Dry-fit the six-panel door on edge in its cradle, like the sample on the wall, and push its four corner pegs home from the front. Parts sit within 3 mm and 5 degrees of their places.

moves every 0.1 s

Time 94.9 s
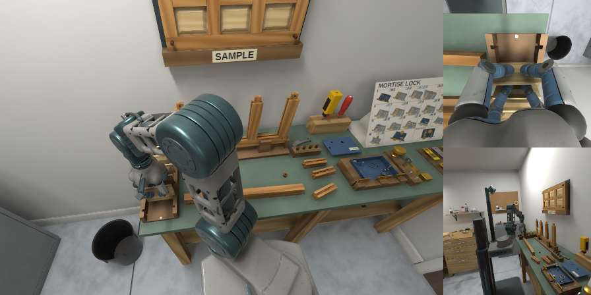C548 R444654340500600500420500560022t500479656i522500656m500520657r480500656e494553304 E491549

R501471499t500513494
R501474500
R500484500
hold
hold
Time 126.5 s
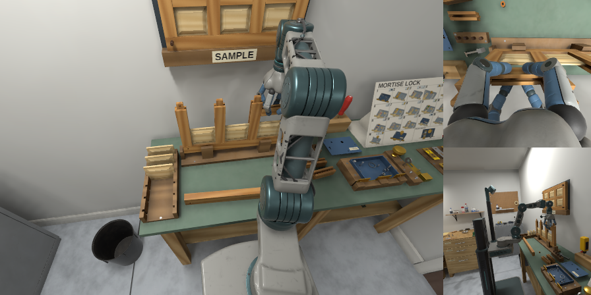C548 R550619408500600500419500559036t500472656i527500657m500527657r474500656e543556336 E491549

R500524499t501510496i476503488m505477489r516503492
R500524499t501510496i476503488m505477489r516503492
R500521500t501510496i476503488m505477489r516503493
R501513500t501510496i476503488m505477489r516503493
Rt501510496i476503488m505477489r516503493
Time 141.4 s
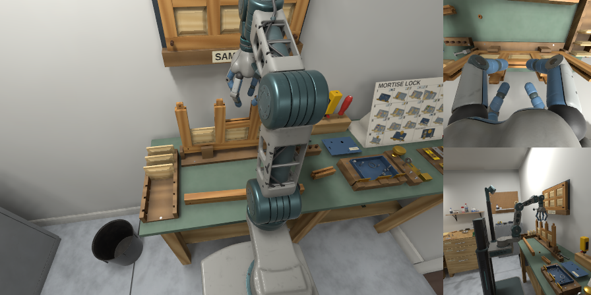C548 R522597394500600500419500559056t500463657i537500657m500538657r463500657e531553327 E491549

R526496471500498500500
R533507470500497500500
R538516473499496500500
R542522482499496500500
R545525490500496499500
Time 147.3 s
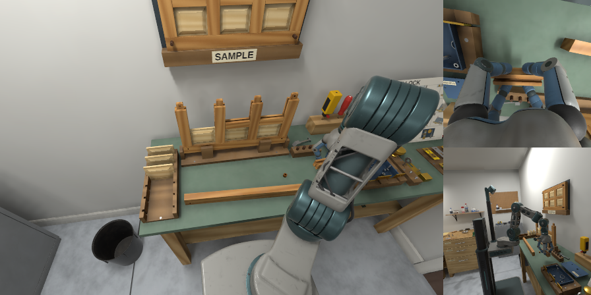C548 R605655372500600500413500549036t500473657i527500657m500528656r472500657e571554321 E491549

R463470509500501500500
R456472511
R453473512500501500500
R453474513500501501500
R452475513499502501500
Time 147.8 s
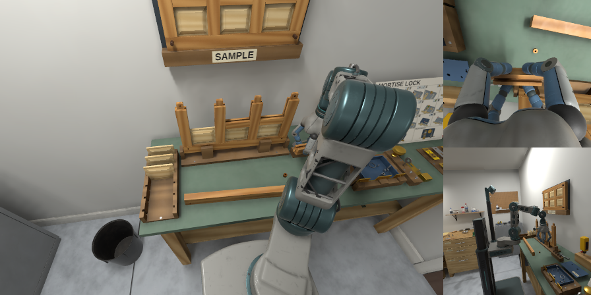C548 R581639379500600501414500550036t500473657i527500657m500528657r472500657e556552315 E491549

R452475512
R453473513500501500500e477499498
R454471512500501501500
R456469512500501501500
R460466512500502500500
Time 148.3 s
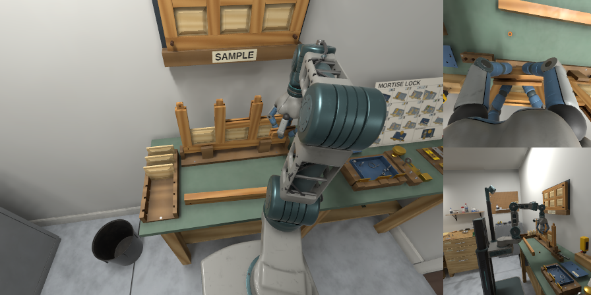C548 R556624385500600501415500553036t500473657i527500657m500528657r472500657e545552314 E491549

R462462511
R465459509499501501500
R468457509499502501500
R469456508500502500500m499480491r522500490
R466459507500502500500
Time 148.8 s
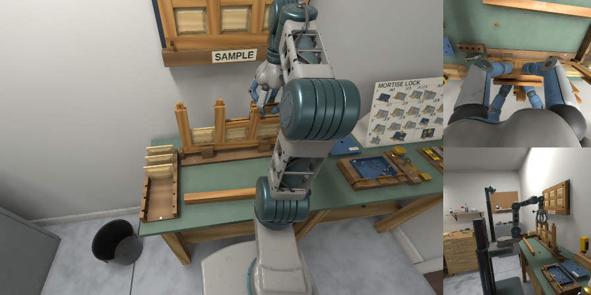C548 R539603389500600500417500555036t500473657i527500657m500528657r472500657e539552318 E491549

R461465507i480500491m499479491
R455473508500501501500m499479491
R450481508500502500500m499479491
R447488508m499479490r522500489
R445494508500501501500m499479490
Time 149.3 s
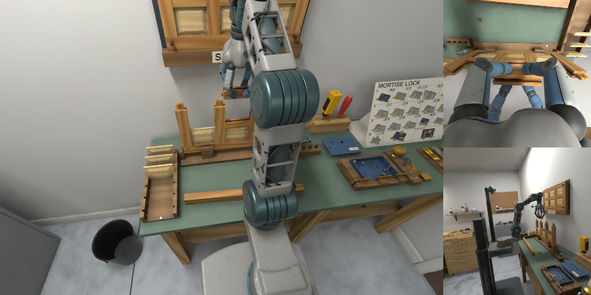C548 R512589393501600500419500558036t500473657i527500657m500528657r472500657e528554328 E491549

R445499508500501501500m499479490
R446503507501501501500m499479491
R447506507502501501500m499479491
R456510505m499479491
R468513504499500500500m499479490
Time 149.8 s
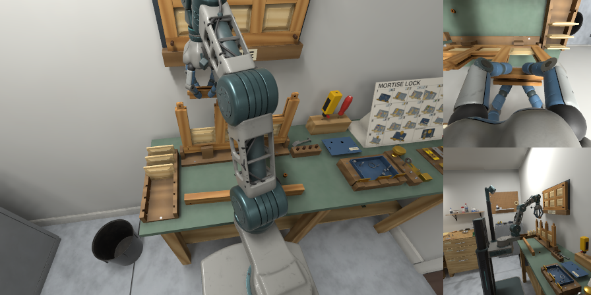C548 R485592397500600501420499560036t500473657i527500657m500528657r472500657e513558336 E491549

R483514503m498479490
R494514502m498479490
R499508500m498479490
Rm498479490
Rm498479490
Rm498479490
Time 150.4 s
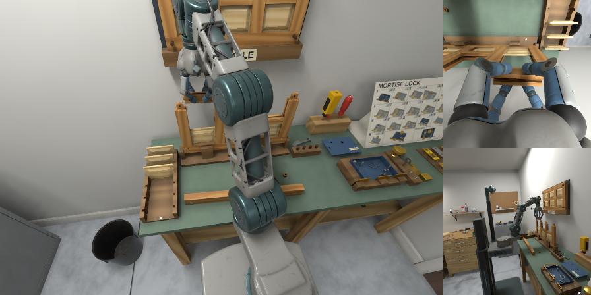C548 R482597397500600500420500560036t500473657i527500657m500528657r472500657e511558336 E491549

Rm498479490
R502501500m498479490
R502502500500499500500m498479490
R501506500m498479490
R500509500m498479490
R500509500t500512495m498479490
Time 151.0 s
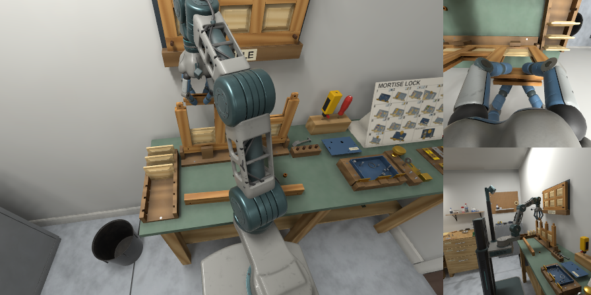C548 R482599397500600500419500559036t500473657i527500657m500528657r472500657e512558335 E491549

R500508500m498479490
R500506500m498479490
R500504500m498479490
R501502500m498479490
R502502500m498479490
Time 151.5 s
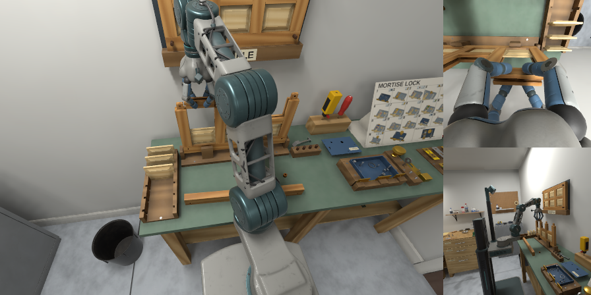C548 R482602397500600500419500559036t500473657i527500657m500528657r472500657e512557334 E491549

R501504500m498479490
R500506500m498479490
Rm498479490
Rm498479490
Rm498479490
Rm498479490
